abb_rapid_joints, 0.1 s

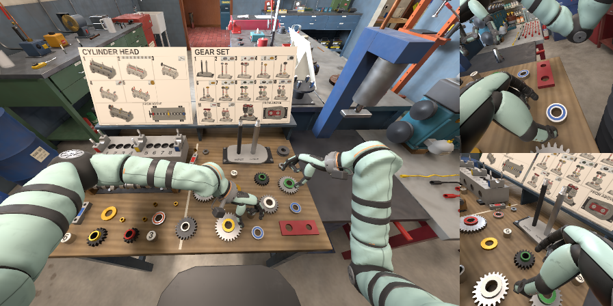R joints 19 21 14 128 105 -128 63, 406 -203 133, -17 47 -86, 94 34 0, 37, tips 13 6 105, 12 73 105, 5 37 62. L joints 74 37 -84 113 93 -40 36, 296 -74 59, -48 -17 -86, -34 94 0, 33, tips 12 -8 104, 12 -71 105, 5 -37 62. Torso joints 246. Base. Head -1 41. Camera 141 -3 549, 66 -2 -75, -2 -100 0
T_ROB_R: MoveAbsJ [19.5,21.1,14.3,127.6,105.3,-128.3,63.3], vmax, fine, tool0;
T_ROB_R: g_MoveTo 36.8;
T_ROB_R: Set_thumb [12.5,5.5,104.5];
T_ROB_R: Set_index [12.4,73.2,104.9];
T_ROB_R: Set_middle [5.1,36.7,62.2];
T_ROB_L: MoveAbsJ [74.3,37.4,-83.6,113.4,93.2,-40.1,35.6], vmax, fine, tool0;
T_ROB_L: g_MoveTo 33.0;
T_ROB_L: Set_thumb [12.3,-8.1,104.2];
T_ROB_L: Set_index [12.4,-70.7,105.0];
T_ROB_L: Set_middle [5.2,-36.6,62.3];
Set_torso [245.7];
Set_base [0.0,0.0,0.0];
Set_head [-1.3,41.3];

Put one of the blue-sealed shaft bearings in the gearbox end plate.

T_ROB_R: MoveAbsJ [19.4,20.9,14.3,127.6,105.0,-128.3,63.1], vmax, fine, tool0;
T_ROB_R: g_MoveTo 37.4;
T_ROB_R: Set_thumb [12.4,5.0,104.4];
T_ROB_R: Set_index [12.4,73.5,104.9];
T_ROB_R: Set_middle [5.1,36.7,62.3];
T_ROB_L: MoveAbsJ [74.4,34.3,-83.9,110.9,91.5,-40.1,36.7], vmax, fine, tool0;
T_ROB_L: g_MoveTo 33.3;
T_ROB_L: Set_thumb [12.4,-7.7,104.2];
T_ROB_L: Set_index [12.2,-70.7,104.9];
T_ROB_L: Set_middle [5.2,-36.6,62.4];
Set_base [0.1,0.1,0.0];
